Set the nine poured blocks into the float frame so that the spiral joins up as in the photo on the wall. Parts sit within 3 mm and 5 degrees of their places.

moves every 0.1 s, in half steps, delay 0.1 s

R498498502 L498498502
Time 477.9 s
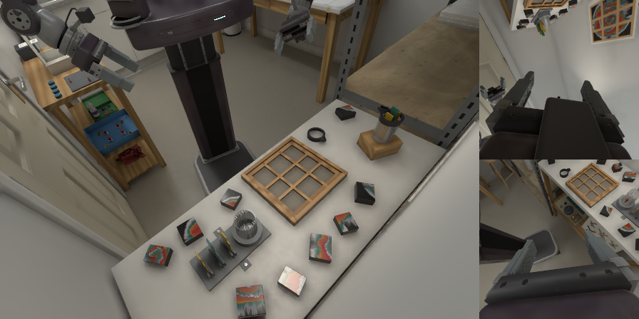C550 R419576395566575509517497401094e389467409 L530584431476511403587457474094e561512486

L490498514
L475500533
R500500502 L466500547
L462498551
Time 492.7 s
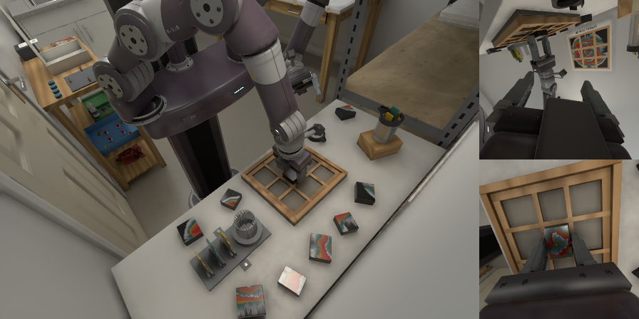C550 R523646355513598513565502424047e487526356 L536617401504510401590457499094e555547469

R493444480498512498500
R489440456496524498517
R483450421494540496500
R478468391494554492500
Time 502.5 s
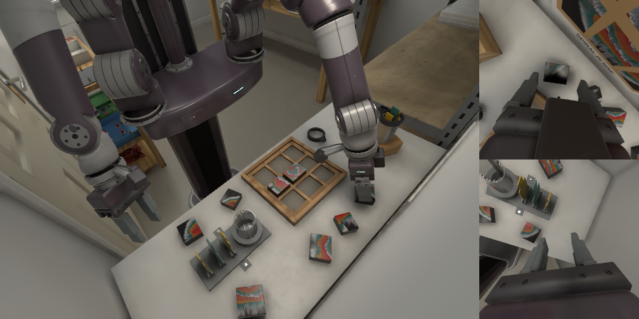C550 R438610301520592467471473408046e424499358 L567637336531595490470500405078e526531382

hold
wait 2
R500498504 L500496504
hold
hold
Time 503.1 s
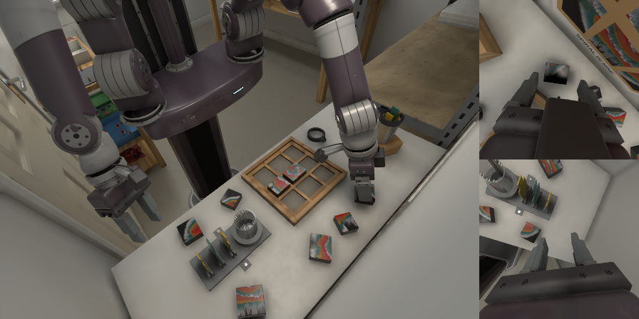C550 R438610301520592467472473408046e424499358 L567636336531595490470500405078e526531382

hold
L506522506
L512546510
L512548508502500502500
L508536504
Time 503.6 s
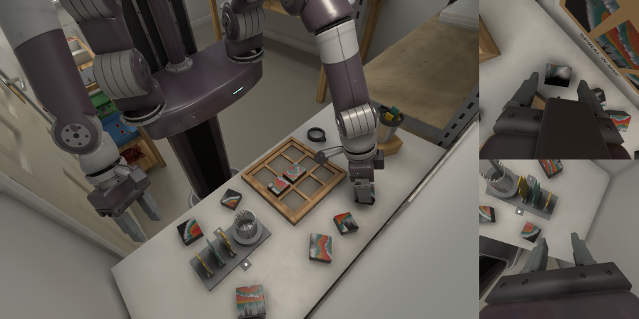C550 R438610301520592467472473408046e424499358 L568641337531595490470500405078e527534381

L504520502
L500508502498500498500
hold
hold
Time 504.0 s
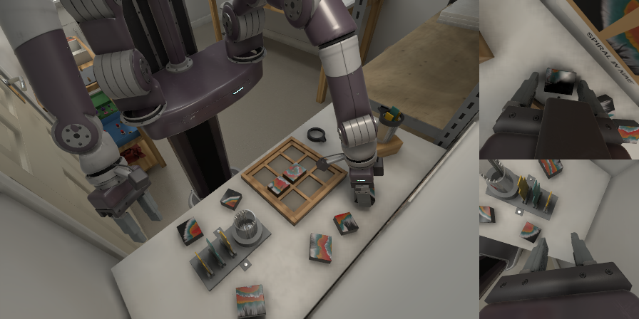C550 R438610301520592467472473408046e424499358 L570646337530595491470501405078e529538380

hold
L500500502500500500468
hold
L500498502
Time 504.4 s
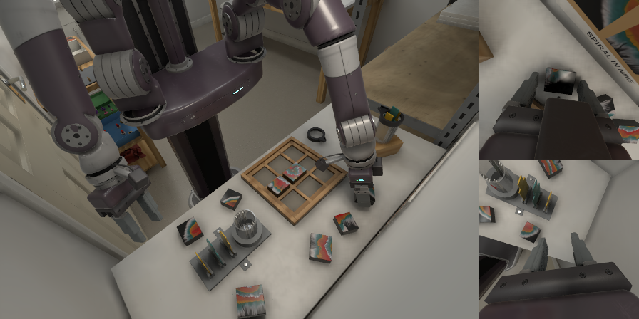C550 R438610301520592467472473408046e424499358 L569647337531595491470500405070e529538380

hold
hold
hold
L498474504
L494450506500504500500
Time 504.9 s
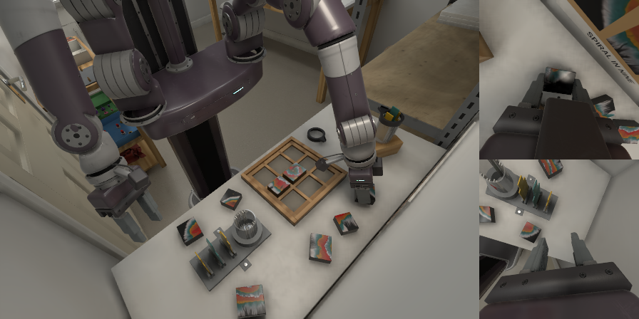C550 R438610301520592467472473408046e424499358 L569646338531595491470501405055e529538380

L483440517500526498500
L469446531498548498500
L459456543500564496500
L454470550502572494500
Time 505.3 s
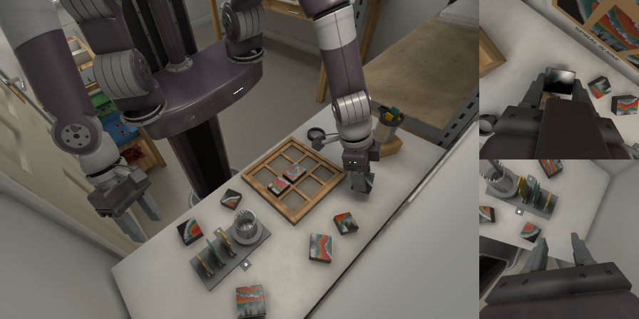C550 R438610301520592467472473408046e424499358 L565635341529594483449500414055e526527386

L450484550504576494500
L450494550504578494500
L450498550506578494500
L450500550506576494500
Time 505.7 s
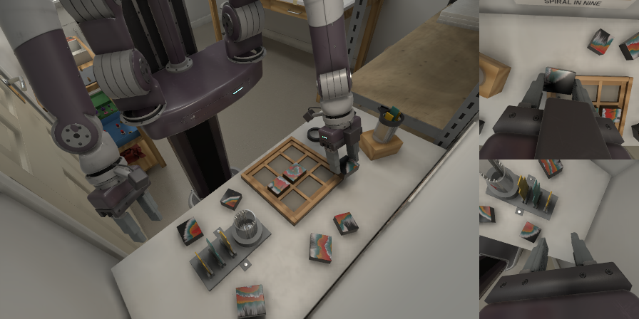C550 R438610301520592467472473408046e424499358 L555632351520593471411505454055e524518394

L450502550506578496500
L450502552508578498500
L448502554508576500500
L446502556506576502500e514488514
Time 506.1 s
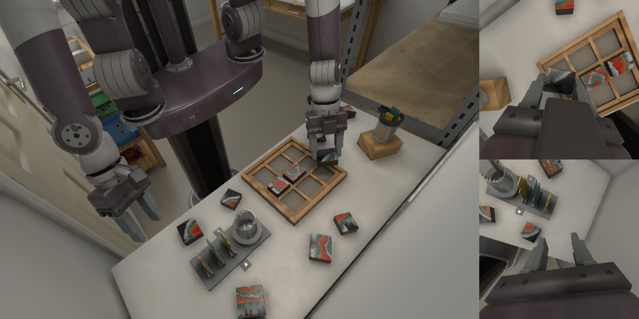C550 R438610301520592467472473408046e424499358 L544631361505594468401508508055e526513398

L446504556506576506500e514492514
L444506558506574508500e520496505
L448510556504566510500
L456516547502556510500
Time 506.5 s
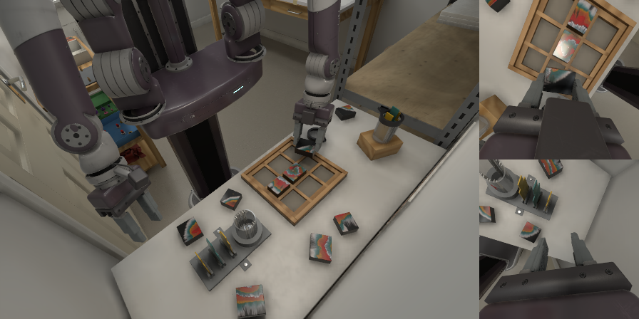C550 R438610301520592467471473408046e424499357 L533632372485595474419504558055e528511400

L469526535502538508500
L483528521500522504500
L492518508500508502500
hold
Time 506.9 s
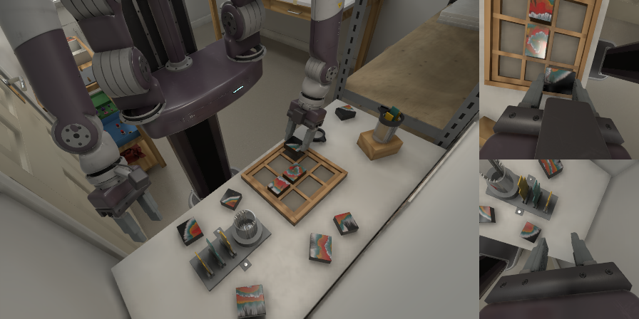C550 R438610301520592467472473408046e424499357 L527637378475594479435499576055e533514399

hold
hold
L498506502
L496512502500502500500
L496518502
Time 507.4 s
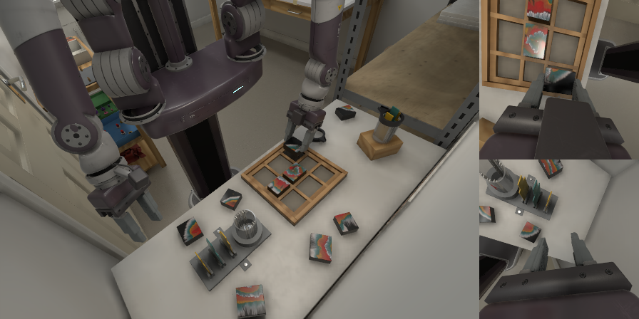C550 R438610301520592467472473408046e424499357 L527638378474594479435499576055e533516398

L498518502
L500512502
hold
hold
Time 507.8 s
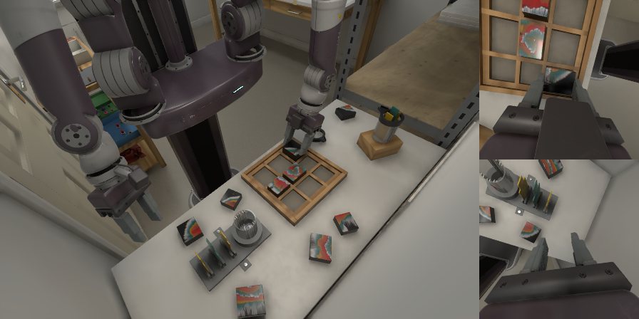C550 R438610301520592467472473408046e424499357 L526642378474594480436499577055e534519397

hold
L498504502
L498508500
L500510502
L498510502
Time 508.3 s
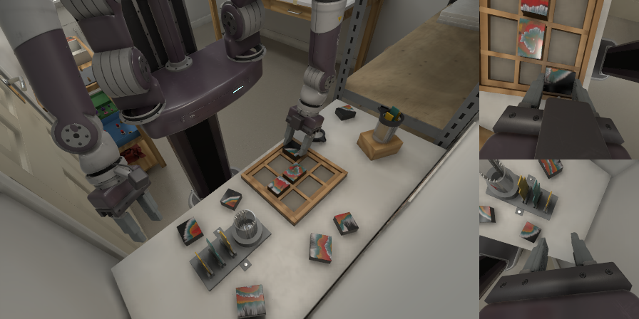C550 R438610301520592467472473408046e424499357 L526643378474594480436499577055e534520397

L498506502
hold
hold
L500500502500500500510
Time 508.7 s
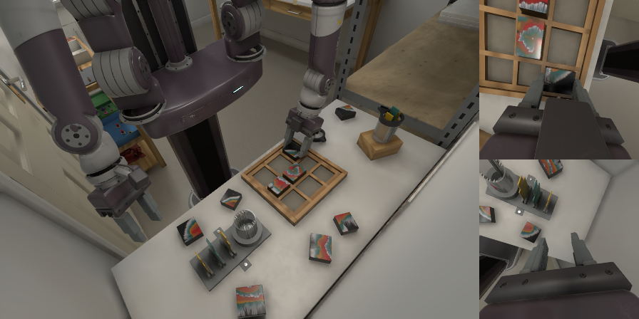C550 R438610301520592467472473408046e424499357 L526644378474594480436499577055e534521397

L500500502500500500506
hold
hold
L498498502
hold
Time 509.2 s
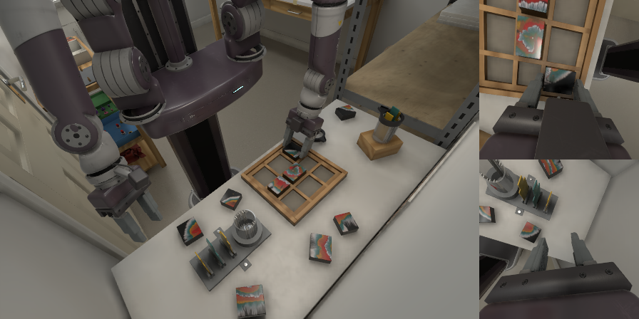C550 R438610301520592467472473408046e424499357 L526645378474594480436499577061e534522397

hold
L500482502
L502462504502498500500
L514446514502490500500
L533442529504480498514
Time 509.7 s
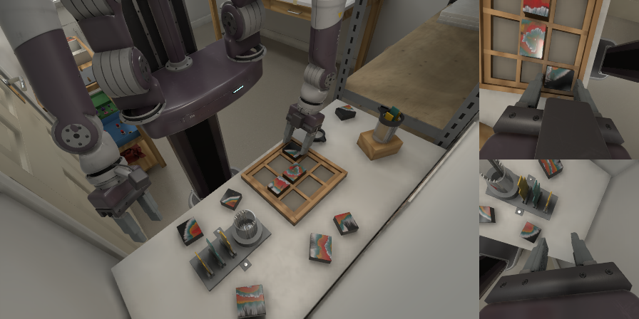C550 R438610301520592467472473408046e424499357 L527639379475595480435498576061e534518398

L562454552508466498500
L582472571512454498500
L597488581512444498500
L601498585512438496500
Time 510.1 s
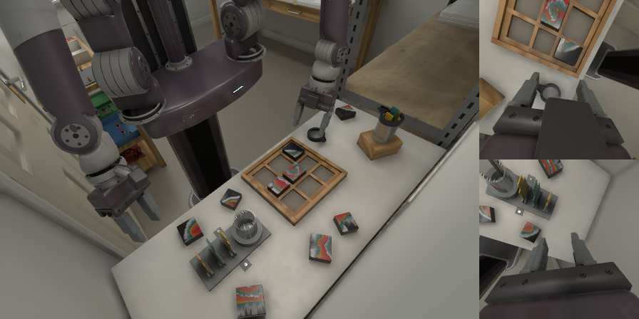C550 R438610301520592467472473408046e424499357 L540631390482596480417496556075e537509408

L601502587512434494500
L601500587510434494500
L601498587506436494500
L599500585506440494500
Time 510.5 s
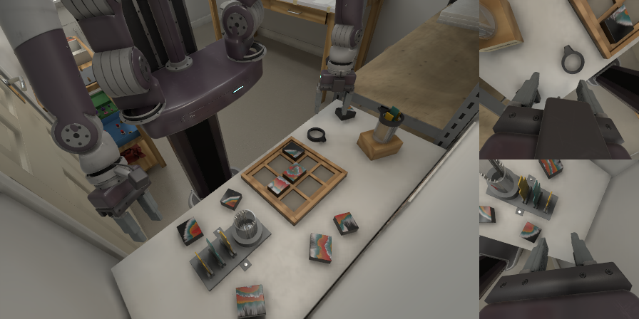C550 R438610301520592467472473408046e424499357 L561631407494598480401496512075e547508421

L589508575504450494500
L574516562502460496500
R498498500 L549524542502474498500
L527528525502486498500
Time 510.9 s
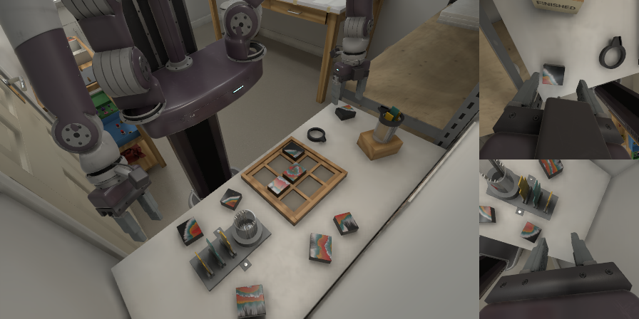C550 R439610301520592467472473408046e424499357 L578634421503598481402499479075e554511433

L510520510
L502506504
L498498502500500498500
hold
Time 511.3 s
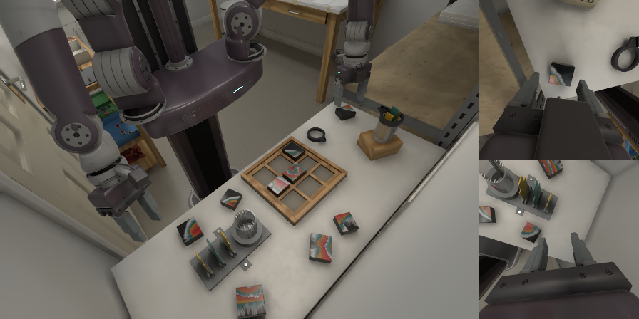C550 R439610301520592467472473408046e424498357 L580637423504598482403499476075e557515435

hold
L496520494
L492540490502500500500
L492544492
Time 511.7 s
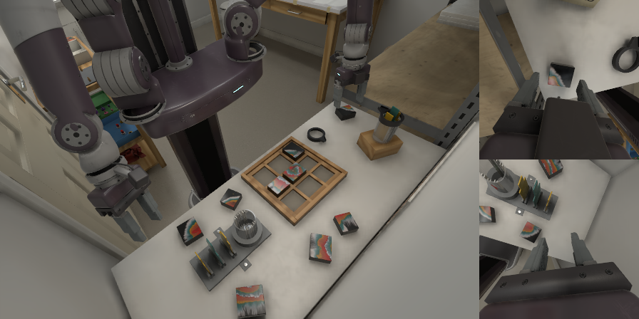C550 R438610301520592467472473408046e424498357 L579640423504598482403500476075e557516435

L496534496
L498520498
L498508500
hold
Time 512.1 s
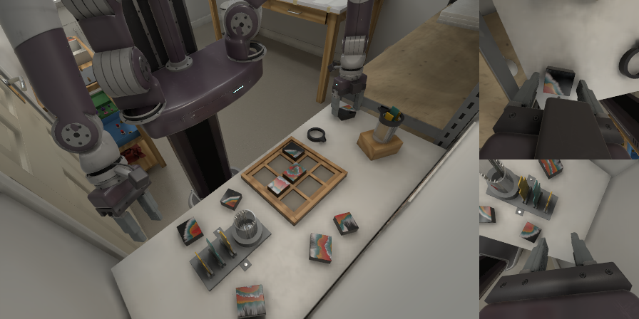C550 R439610301520592467472473408046e424498357 L579647422504598482403500476075e560523433

hold
hold
L498498500500500498468
hold
L498498500500500500500
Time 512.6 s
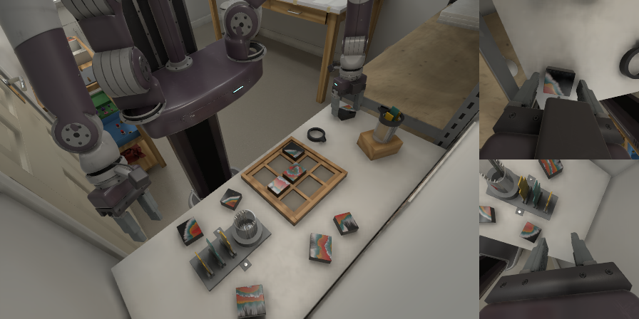C550 R439610301520592467472473408046e424499357 L579647422505598482403500476064e560523433

hold
hold
hold
hold
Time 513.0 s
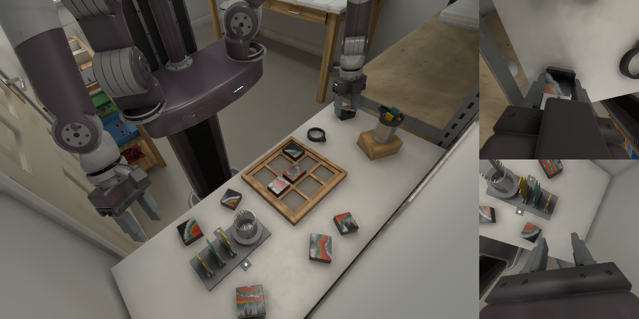C550 R439610301520592467472473408046e424498357 L579647421505598482403500476052e560523433

hold
L498498500
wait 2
L496474498
L494450492
L481438471494496496500
L464440447490492492500
L447452424488490490500
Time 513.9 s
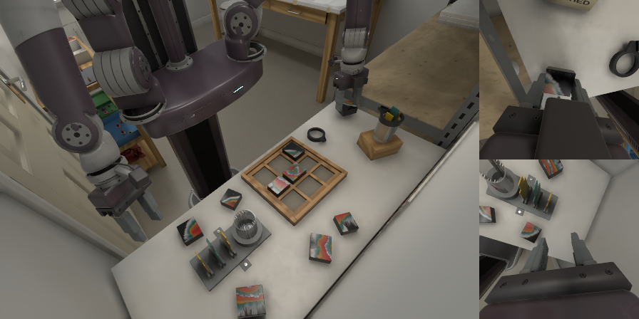C550 R439610301520592467472473408046e424498357 L577639419506598481403501474052e556516431

L437470408486488490500
L431486398484486491500
Re500500498 L431494398486486492500e395516463
L429496398488486494500
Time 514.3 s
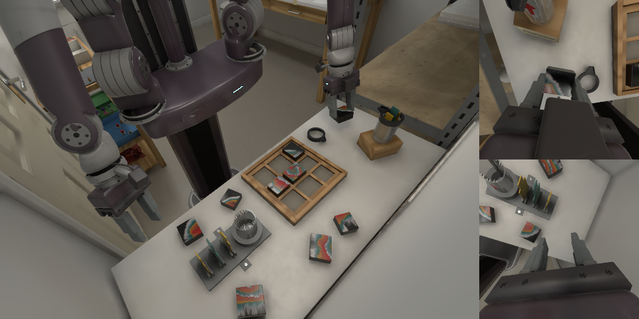C550 R438610301520592467471473408046e424498357 L566632401516595474406506465052e538511423

L427496398488486496500
L427496398490486500500
L427500400494486504500
L427500400498486506500
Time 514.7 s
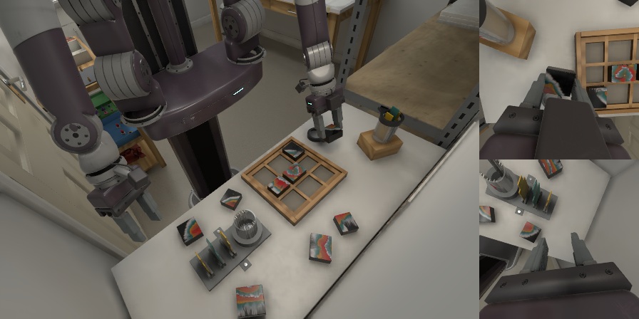C550 R438610301520592467472473408046e424498357 L552632380522593470411507455052e517516417

L427500402500486508500
L425500402504486510500
L423502403506486512500
L425504404508486514500
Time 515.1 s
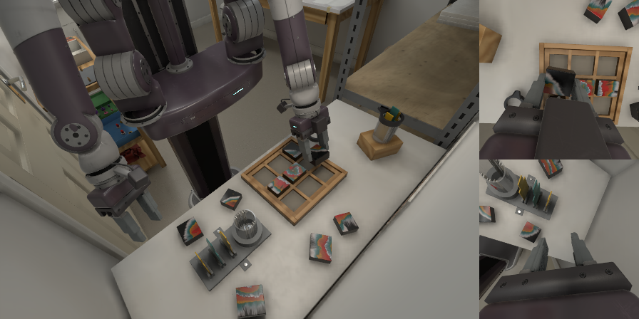C550 R438610301520592466472473408046e424498357 L538632359522594474416504445052e508521409

L427506410510488514500
L435514420508490512500
L446524436508492510500
L467532459504494508500
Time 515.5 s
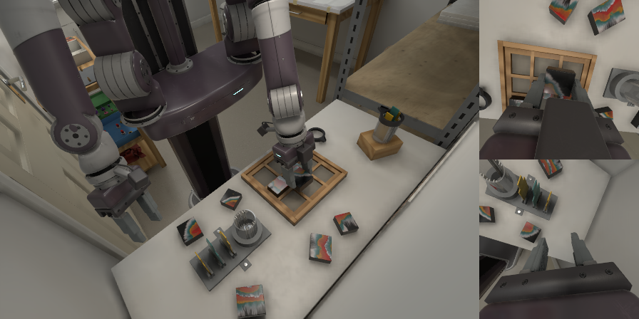C550 R438610301520592467471473408046e424498357 L524633340516597483422502438052e504525394

L483532481502498506500
L494520494
hold
L500500502
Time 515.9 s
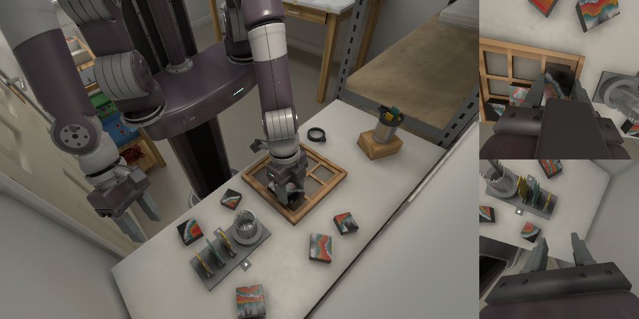C550 R438610301520592467472473408046e424498357 L519640334513598486423501436052e503531387

hold
hold
L508500504502498500500
L512504506502496500500
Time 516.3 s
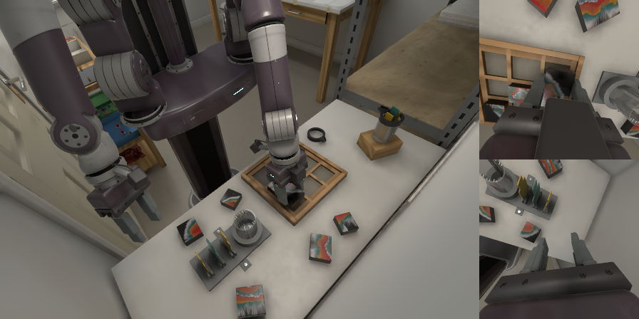C550 R438610301520592467471473408046e424498357 L519640334513598486423501436052e503531387

L510510506
L504514504
L500510502
hold
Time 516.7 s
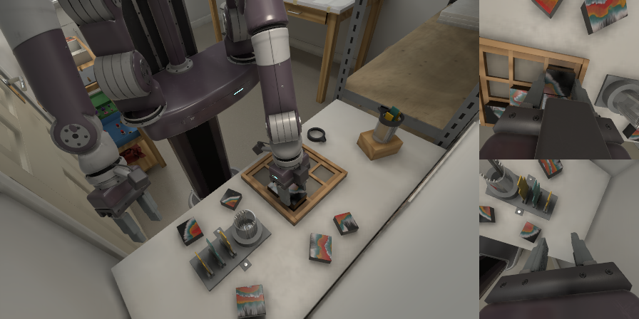C550 R438610301520592467472473408046e424498357 L521642335513598487424501435052e504533386

hold
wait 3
L502498504
hold
hold
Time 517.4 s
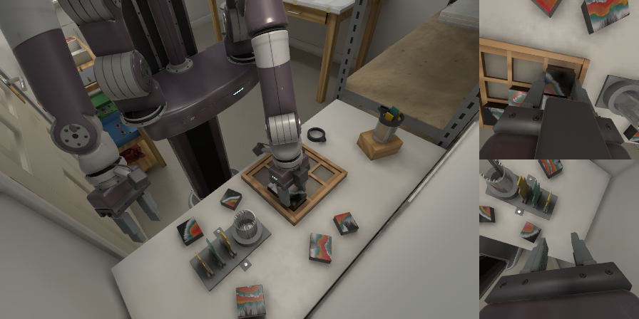C550 R438610301520592467472473408046e424498357 L521643335513598487424501435052e504533386

hold
hold
L500500502502500498500
L500504502
L498508502
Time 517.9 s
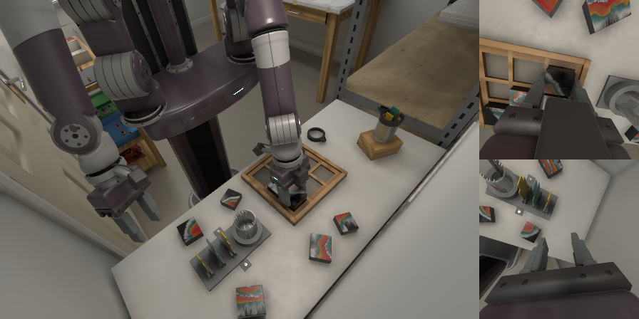C550 R438610301520592467472473408046e424498357 L521643335514598488424503435052e504533386

L498510502
L500512502
L500512502
L500506504500500502500
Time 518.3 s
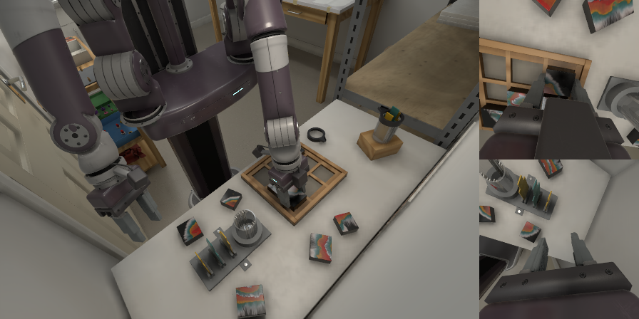C550 R438610301520592467471473408046e424498357 L521645335514598488424503435052e504535385

hold
hold
L500498504500500500510
L500498504500500500506
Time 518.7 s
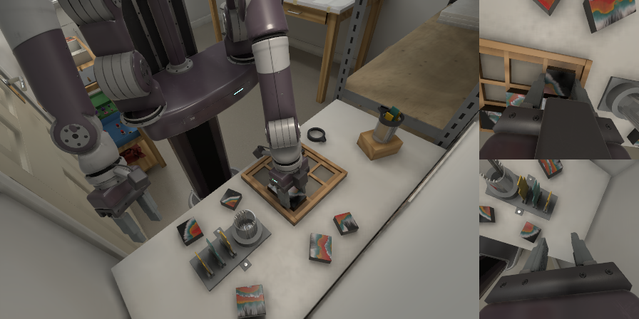C550 R438610301520592467472473408046e424498357 L521645335513598487424502435052e504535385

L500498502
hold
hold
hold
L500480502
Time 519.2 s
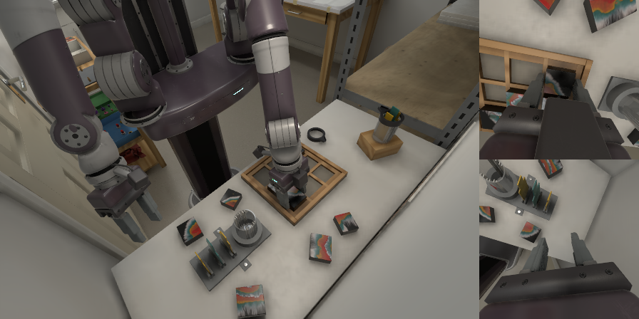C550 R438610301520592467472473408046e424498357 L521645335513598488424502435058e504535385

L498462502
L484448505498496498500
L464442507498490496513
L434450508496484494500
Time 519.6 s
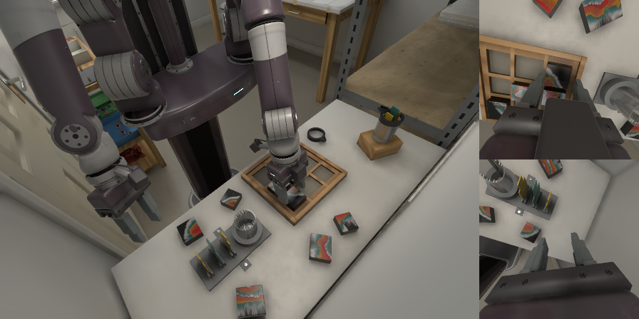C550 R438610301520592467472473408046e424498357 L519637335515598487425502434058e503530387

L408466511494480492500
L392482514492476490500
L386494516490474488500
L386500516490474490500
